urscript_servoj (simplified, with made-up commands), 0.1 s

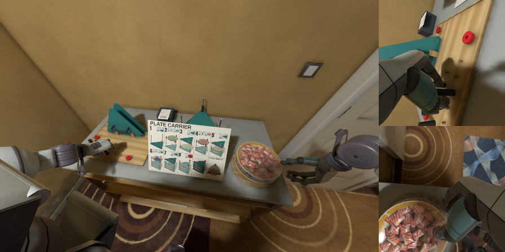R joints 80 73 -86 120 81 -73 152, 534 -293 158, 18 68 -71, -18 -69 -70, 48, tips 21 24 153, 30 92 154, 6 93 155. L joints 101 116 -132 120 7 -24 32, 325 668 52, 16 50 -85, -95 31 0, 14, tips 21 -34 153, 23 -82 155, 9 -55 93. Torso joints 557. Base. Head 22 46. Camera 119 30 709, 65 26 -72, 37 -93 0
right: servoj([1.3938, 1.2721, -1.5072, 2.0980, 1.4096, -1.2715, 2.6576])
right: rq_move(152)
right: set_thumb([0.021, 0.024, 0.153])
right: set_index([0.030, 0.092, 0.154])
right: set_middle([0.006, 0.093, 0.155])
left: servoj([1.7688, 2.0314, -2.3079, 2.1022, 0.1165, -0.4205, 0.5530])
left: rq_move(225)
left: set_thumb([0.021, -0.034, 0.153])
left: set_index([0.023, -0.082, 0.155])
left: set_middle([0.009, -0.055, 0.093])
set_torso([0.557])
set_base([0.000, 0.000, 0.0000])
set_head([0.3838, 0.7980])

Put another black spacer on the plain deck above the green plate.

right: rq_move(151)
right: set_thumb([0.021, 0.024, 0.154])
left: servoj([1.7631, 2.0281, -2.3029, 2.1036, 0.1242, -0.4269, 0.5540])
left: rq_move(237)
left: set_thumb([0.021, -0.038, 0.153])
left: set_index([0.023, -0.079, 0.155])
left: set_middle([0.009, -0.054, 0.093])
set_base([0.000, 0.000, -0.0004])
